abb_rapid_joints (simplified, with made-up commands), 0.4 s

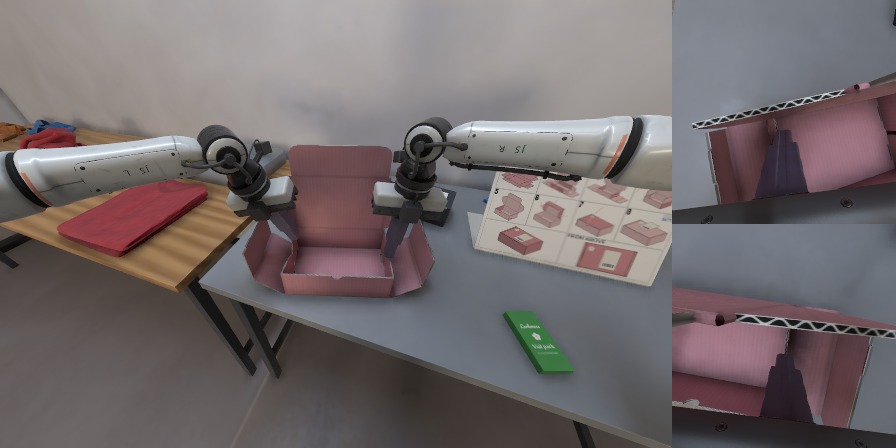R joints 106 29 -109 86 -72 76 -124, 514 -125 854, 1 9 -100, -5 -99 -9, 0. L joints 98 37 -98 92 -87 65 -130, 564 106 863, 26 -28 -93, -12 -96 26, 0. Torso joints 259. Base. Head 0 40. Camera 153 0 1238, 77 0 -64, 0 -100 0
T_ROB_R: MoveAbsJ [105.9,28.9,-108.5,85.9,-72.4,76.4,-124.4], v10, fine, tool0;
T_ROB_R: g_MoveTo 0.0;
T_ROB_L: MoveAbsJ [97.7,36.7,-97.7,91.6,-86.8,64.7,-129.6], v10, fine, tool0;
T_ROB_L: g_MoveTo 0.0;
Set_torso [259.1];
Set_base [0.0,0.0,0.0];
Set_head [0.0,40.0];

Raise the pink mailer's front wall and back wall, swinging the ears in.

T_ROB_R: MoveAbsJ [105.1,27.6,-108.7,85.1,-72.5,76.0,-124.1], v20, fine, tool0;
T_ROB_L: MoveAbsJ [97.0,36.3,-98.2,90.9,-87.2,64.4,-129.8], v20, fine, tool0;
Set_torso [258.1];
Set_base [0.1,-0.1,0.0];
